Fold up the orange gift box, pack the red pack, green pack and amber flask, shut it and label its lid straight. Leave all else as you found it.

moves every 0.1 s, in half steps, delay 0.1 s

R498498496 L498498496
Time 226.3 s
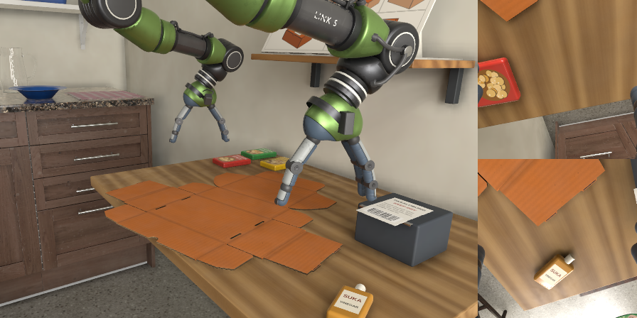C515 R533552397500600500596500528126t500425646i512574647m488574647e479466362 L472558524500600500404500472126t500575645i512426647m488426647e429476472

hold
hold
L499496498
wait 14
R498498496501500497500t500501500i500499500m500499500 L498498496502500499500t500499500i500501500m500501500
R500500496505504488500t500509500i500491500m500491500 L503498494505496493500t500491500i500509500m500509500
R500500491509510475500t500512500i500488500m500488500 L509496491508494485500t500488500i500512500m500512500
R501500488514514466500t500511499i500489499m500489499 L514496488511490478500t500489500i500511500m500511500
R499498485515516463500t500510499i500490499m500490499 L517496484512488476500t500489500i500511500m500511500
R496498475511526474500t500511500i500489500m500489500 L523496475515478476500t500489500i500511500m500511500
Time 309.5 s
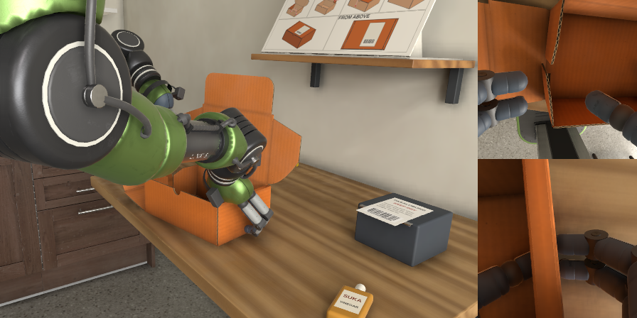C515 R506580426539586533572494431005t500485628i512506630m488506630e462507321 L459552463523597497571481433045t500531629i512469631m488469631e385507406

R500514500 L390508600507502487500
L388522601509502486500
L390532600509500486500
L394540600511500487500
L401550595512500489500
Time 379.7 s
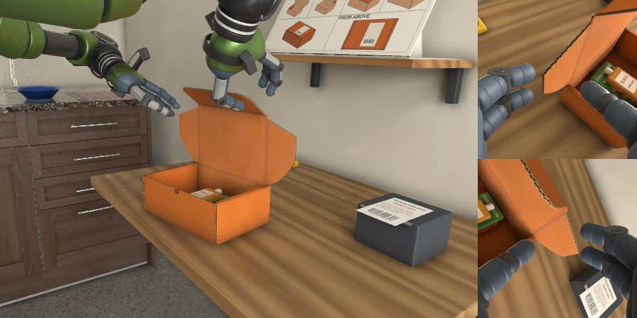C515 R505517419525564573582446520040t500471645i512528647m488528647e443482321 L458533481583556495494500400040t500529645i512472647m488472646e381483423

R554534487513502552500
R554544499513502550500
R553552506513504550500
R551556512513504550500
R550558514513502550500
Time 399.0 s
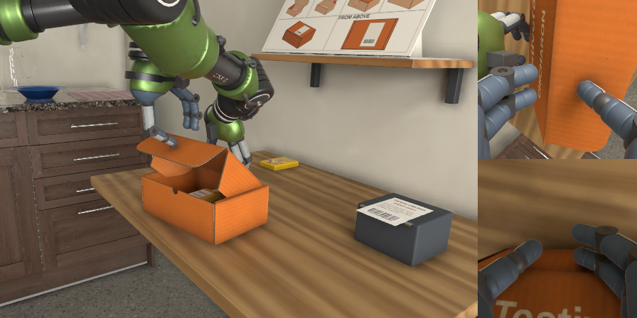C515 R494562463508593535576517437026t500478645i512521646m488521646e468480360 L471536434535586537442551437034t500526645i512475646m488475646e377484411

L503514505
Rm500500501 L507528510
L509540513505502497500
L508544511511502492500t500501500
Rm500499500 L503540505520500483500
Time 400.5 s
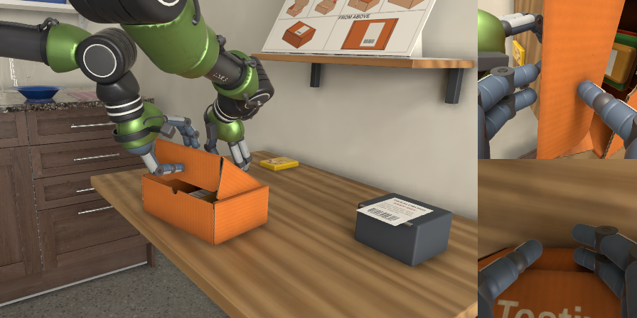C515 R494562462508594534576517437026t500478645i512521646m488521646e468480360 L472548436557555561462583460034t500526645i512475646m488475646e363483411

hold
L501500497
L495510494
L487522489500500500500
L483528484492500506500
L480528483483500516500t500500501
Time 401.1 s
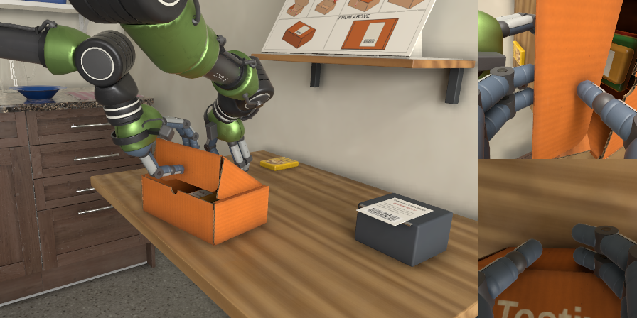C515 R494562462508594534576517437026t500478645i512521646m488521647e468480360 L472549435557555561463584460035t500526645i512474646m488474646e363483411

L483522484476500524500m500502500
Rm500499500 L487516489473500526500t500498500i500501500m500501500
L490512489472500528500t500494498i500504499m500503499
L493512490469500527500t500493498i500506499m500505499
L490518489470500529500t500495498m500506499
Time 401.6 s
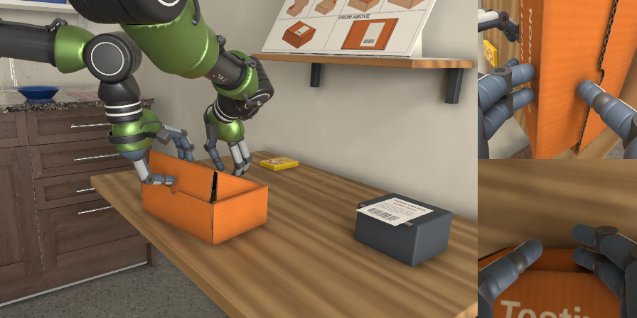C515 R493563462508594534576517437026t500478645i512521646m488521647e468480360 L469554433549570552452572449035t500525646i512473647m488473647e365484410

L490524489471500526500t500504501i500502500m500502500
L490530489476500524500
Rm500501500 L493536490482500516500
L494538492488500511500
L495536494492500506500
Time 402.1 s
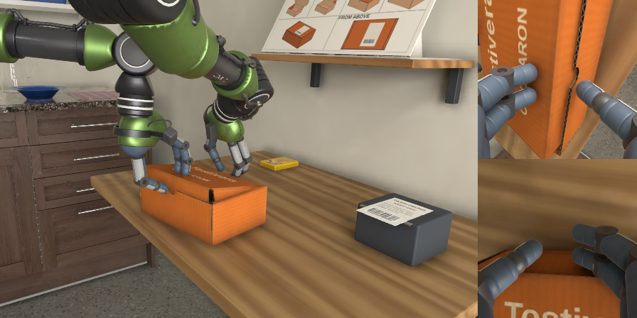C515 R493563462508594534576517437025t500478645i512521646m488520646e468480360 L467559431536585538442553438035t500526646i512474647m488474647e373484410

L495526496496500505500m500502500
L496516497
hold
Li500502500
hold
Li500503500m500503500
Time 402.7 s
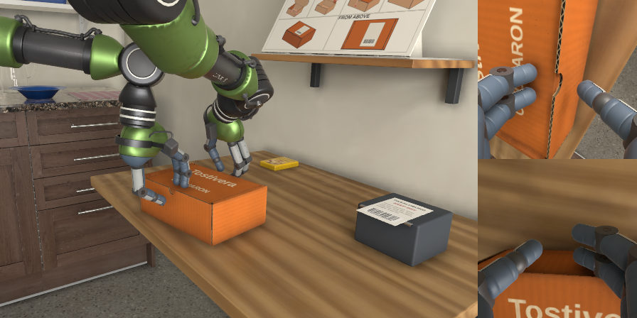C515 R493563462508594534576517437026t500478645i512521646m488521647e468480360 L466563430534587536440549436035t500526646i512474647m488474647e375484410

R502494499501498497500 L497498499t500495500i500506500m500506500
R507468496498492488500 L495474498
R516440492493484474500 L491450500498498501500t500494500i500506500m500506500
R526432475489476463500 L491436505494492501500t500495500i500507500m500506500
R535440455488474456500 L493440508488486499500t500498499i500502499m500502499
R544462432488472455500 L498454514484476499500t500495498i500505498m500505498
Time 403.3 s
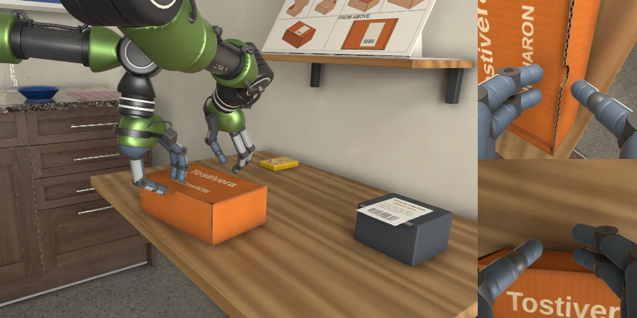C515 R496556462515593533581507442026t500478645i512521646m488521647e467481357 L465558430533588535441548435023t500520646i512480647m488480647e373484410

R550476418490474455500 L504468521479470499500t500498499i500503499m500502499
R553486411488472456500 L509478522475464500500t500495499i500505499m500505499
R554492409488472455500 L511484526473462500500t500492497i500507498m500506498
R555494406488472455500 L511488526472460499500t500492497m500507498
R555496406489474454500 L510490528470458500500t500504502i500497501m500497501
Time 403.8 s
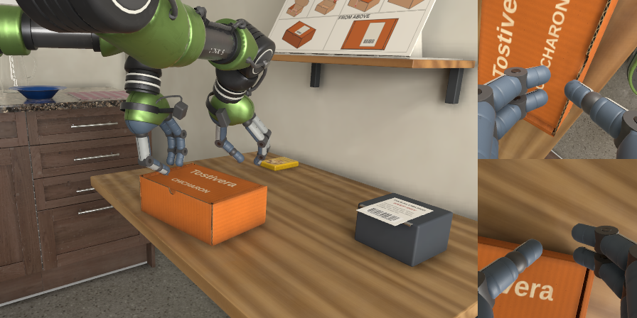C515 R507551445538587531588475461026t500478645i512521646m488521647e461484344 L466552434526593527457536417007t500512643i512488645m488487645e377484411

R556498408489474454500 L510494528470458498500i500495502m500496502
R557502410489474454500 L510494528470456498500
R560508412488472455500 L511496530470456500500
R563514413488472455500 L511494530470456500500
R564520415488472455500 L511494530470456500500
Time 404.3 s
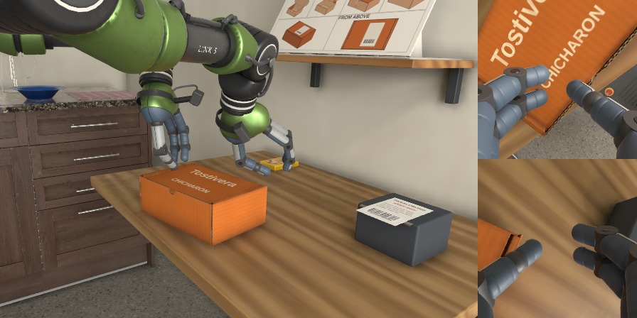C515 R517551429556576534583449477026t500478645i512521646m488521647e456484334 L468551439521596516481520404016t500517645i512484646m488484646e381484413

R564522415488474455500 L511494530470456498500
R565522417488474455500 L510496528470456498500
R565522417488474455500 L511494530470458498500
R564524415488472455500 L510496528470458498500
R566524416489472454500 L511494530470458500500
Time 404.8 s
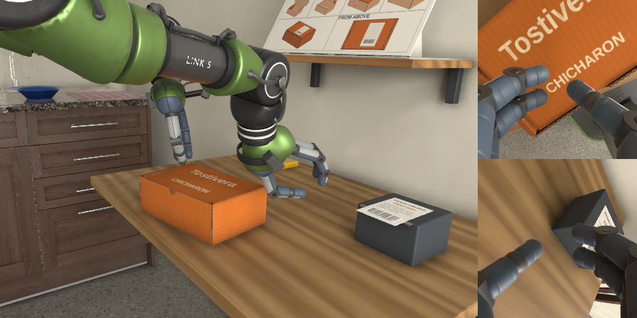C515 R531554413569560540567425496026t500478645i512521646m488521647e450484327 L471550445519598502510500401016t500517645i512484646m488484646e385484416

R567524417489472454500 L511496530470456500500
R568526426489474454500 L509496529470456500500
R568534453488474455500 L509496529470456498500
R563542483488476456500 L509496529470456498500
R547534500491482466500 L510496528470456498500
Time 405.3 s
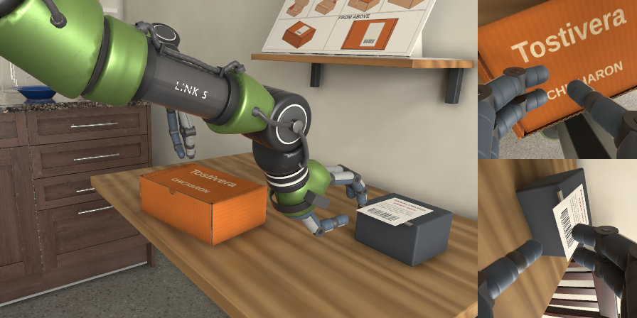C515 R544559399576541551540409513026t500478645i512521646m488521647e446483327 L473549450521597487538480410016t500517645i512484646m488484646e388483420

L510496528470456500500
L510496528470458500500
L508494528472460499500
L504496521478470498500
hold
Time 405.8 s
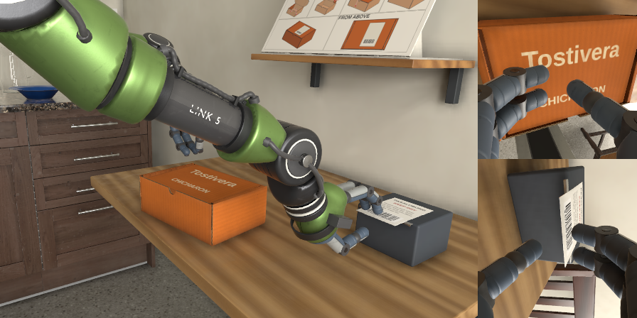C515 R550563399577531556525405519026t500478645i512521646m488521647e450484331 L475548456527593475561463430016t500517645i512484646m488484646e389483423

hold
R500500500
hold
hold
hold
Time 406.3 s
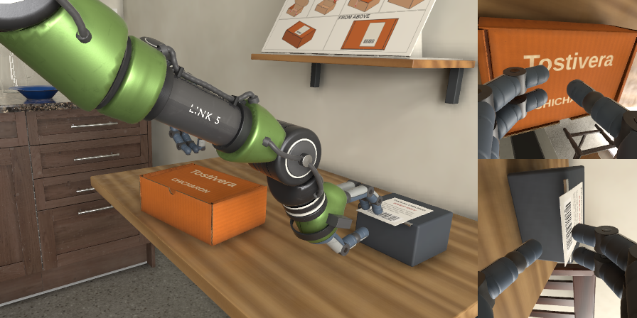C515 R550563399577532555525405519026t500478645i512521646m488521647e450484331 L476548457530591472566459437016t500517645i512484646m488484646e389482424

hold
L498498496
hold
L498498496
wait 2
R524502517
R546504532
R547504534
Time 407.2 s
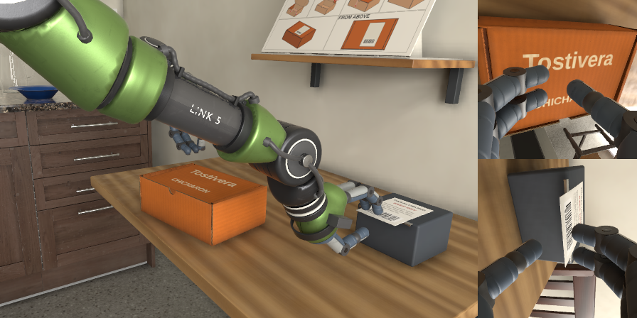C515 R551564400577532555525405519026t500478645i512521646m488521647e451484331 L476548457530591472566459437016t500517645i512484646m488484646e389483424

R532504522
hold
hold
R497498499
hold
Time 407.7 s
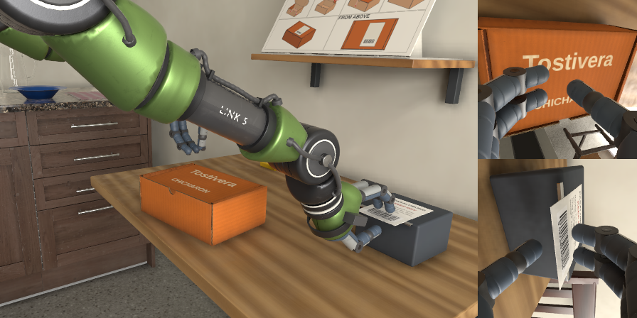C515 R557565404577532555525405519026t500478645i512521646m488521647e458484336 L476548457530591472566459437016t500517645i512484646m488484646e389483424

Rt500503500i500496500m500496500
Rt500504500m500495500
Ri500495500m500495500
Rt500504500i500495500m500495500
Rt500504500i500495500m500495500
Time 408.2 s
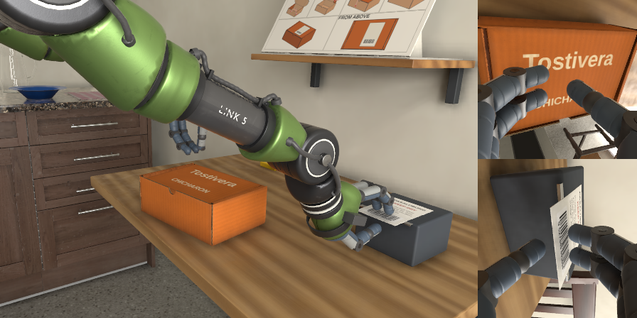C515 R557565404577532555525405519019t500481645i512517646m488517647e458484336 L476548457530591472566459437016t500517645i512484646m488484646e389483424

Rt500504500i500495500m500495500
Rt500504500i500495500m500495500
Rt500504500i500495500m500495500
Rt500504500i500495500m500498500
Rt500504501i500501500m500500499
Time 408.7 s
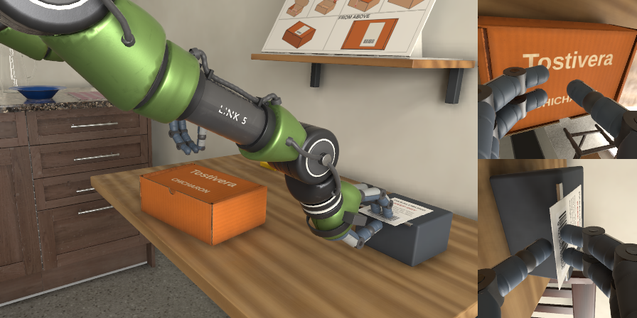C515 R557564404577531555525405519007t500487645i512511647m488511647e458484336 L476548457530591472566459437016t500517645i512484646m488484646e389483424

Rt500504500i500501499
Rt500505500
R499496498t500502499i500496499m500497499
R495482496t500503498i500493499m500495499
R489464492t500503497i500493498m500494498
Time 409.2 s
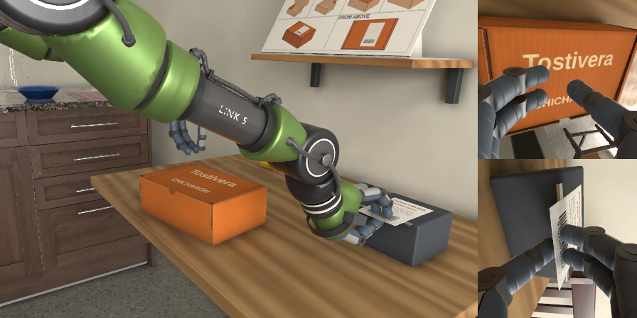C515 R557564404577531555525405519001t500493645i512511647m488511646e458484336 L476548457530591472566459437016t500517645i512484646m488484646e389483424

R481442485t500504498i500494498
R471422479t500505498m500496499
R468400483
R466392491
R444412509500496500500
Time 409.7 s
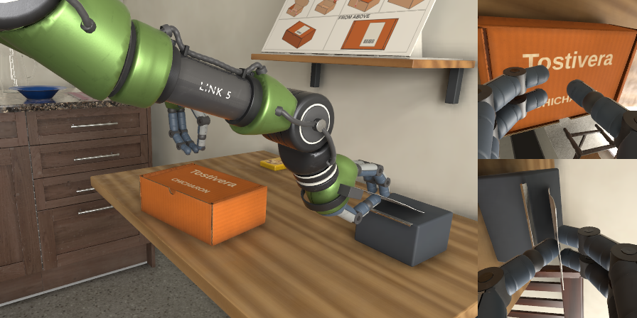C515 R553552402577532555526405519000t500494644i512507646m488508646e450484330 L476548457530591472566459437016t500517645i512484646m488484646e389483423

R416440526500494500500
R388470540500490500500
R371486547502490499500
R363496549502490499500
R360498551502488499500
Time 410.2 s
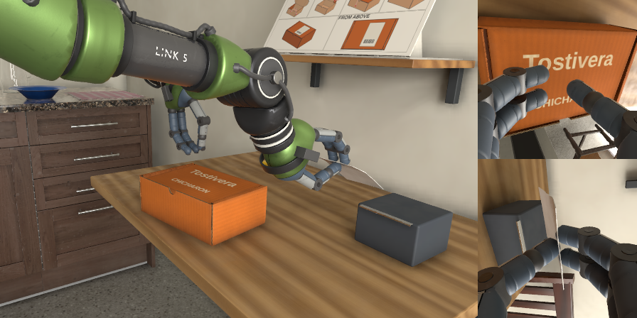C515 R535542408574532558525405520000t500494644i512507646m488508646e442482320 L476548457530591472566459437016t500517645i512484646m488484646e389483424

R360500551502488499500
R360500553500488500500
R360502553500488500500
R362502556500488500500
R363502558502488499500
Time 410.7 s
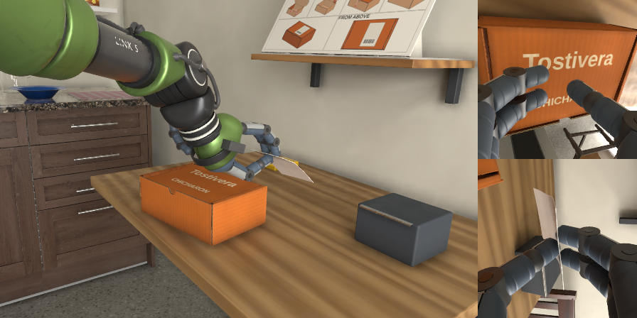C515 R508542418570532564523405522000t500494644i512507646m488508646e447480309 L476548457530591472566459437016t500517645i512484646m488484646e389483424

R364504560502488499500
R363506562500488500500
R371508560500490500500
R404504546500492500500m500495498
R443502525
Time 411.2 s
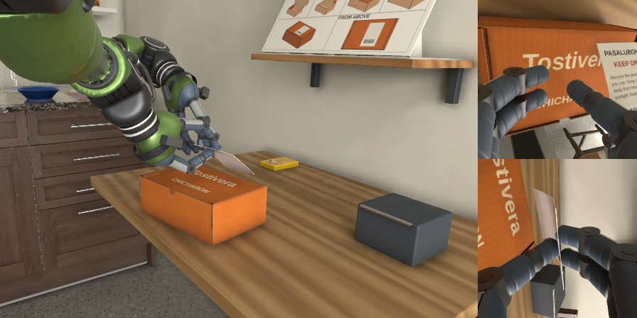C515 R483543430566531568521405523000t500494644i512507646m488508646e459482313 L476548457530591472566459437016t500517645i512484646m488484646e389483424

hold
hold
hold
hold
R501512502499502503500
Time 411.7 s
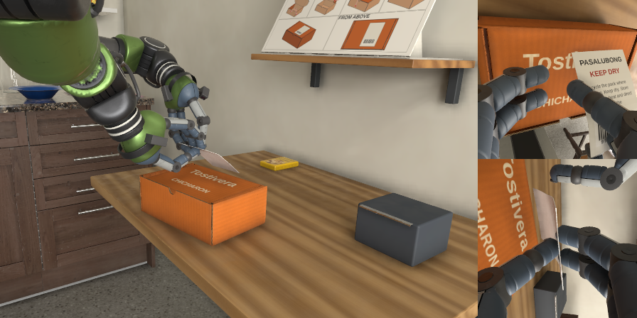C515 R478544432565531569521405523000t500494644i512507646m488508646e460482317 L476548457530591472566459437016t500517645i512484646m488484646e389483424

R502526504496504505500
R499536503488504511500
R496536497481504519500
R495532494473502526500
R493530490468500530500
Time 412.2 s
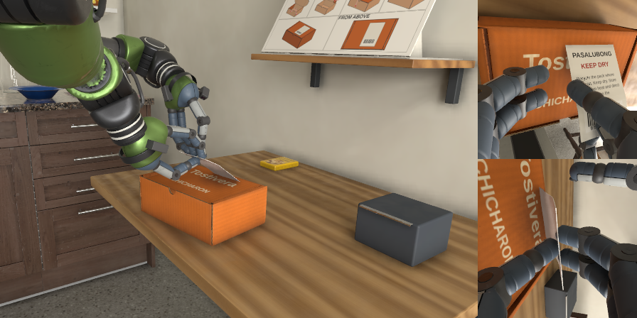C515 R478549432564540566527408529000t500494644i512507646m488508646e459483320 L476548457530591472566459437016t500517645i512484646m488484646e389483424

R495526494466500534500
R496524497466500534500
R499522503467500535500
R502520504467500533500
R501514502474500525500
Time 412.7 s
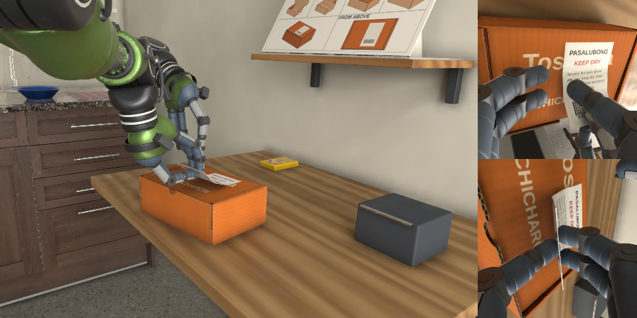C515 R477555432552566554546425548000t500494644i512507646m488508646e457484325 L476548457530591472566459437016t500517645i512484646m488484646e389483424

R500506500485500515500
hold
hold
hold
hold
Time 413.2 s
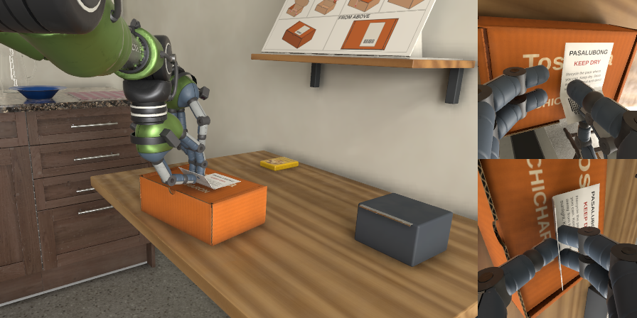C515 R477557432546575548552434554000t500493644i512507646m488508646e457484330 L476548457530591472566459437016t500517645i512484646m488484646e389483424

L517504476
L537508454
L553514434
L558518429500500500500
L555524433
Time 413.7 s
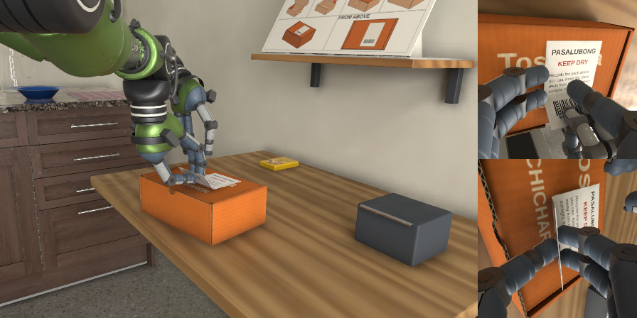C515 R477557432546575547552434554000t500493644i512507646m488508646e457484331 L481550450530591472566459437016t500517645i512484646m488484646e390483423

L548530441
L537536454
L525538469
L513540482
L504538491
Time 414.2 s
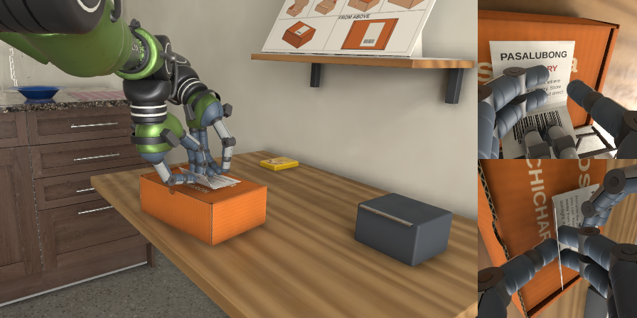C515 R477556432546575548552434554000t500493644i512507646m488508646e457484331 L489556441529591472566459437016t500517645i512484646m488484646e394482422

L501528497
hold
Li500496502m500496502
Li500495503m500494503
L500510496i500493504m500492504
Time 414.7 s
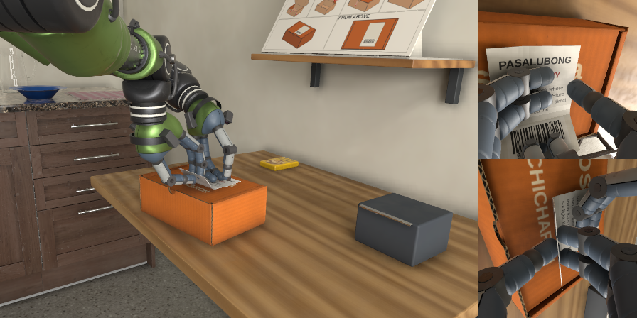C515 R477557432546575548552434554000t500493645i512507646m488507646e457484331 L490559441530591472566459437011t500517645i512489644m488489644e396481423

Li500492504
R499498498i500498500 Li500491504m500491504
Li500490504m500490504
Rm500496498 Li500489505m500489505
Ri500497499 Li500488505m500489505
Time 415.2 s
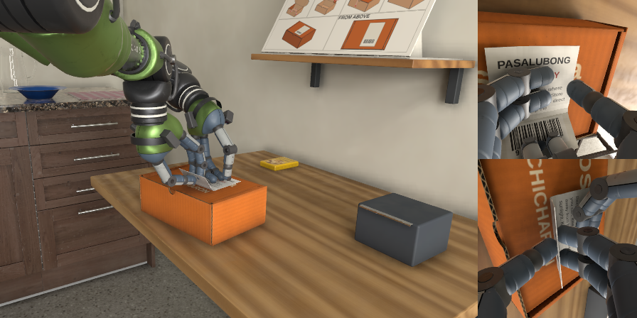C515 R477557432546575548552434554000t500493645i512507646m488507646e457484331 L490559441530591472566459437012t500517645i512488645m488488645e395481423

R500500500t500506498 Li500488505m500488505
Li500487504m500488504
Li500486504m500487504
Lm500486504
Rt500505498m500495498 Li500485504
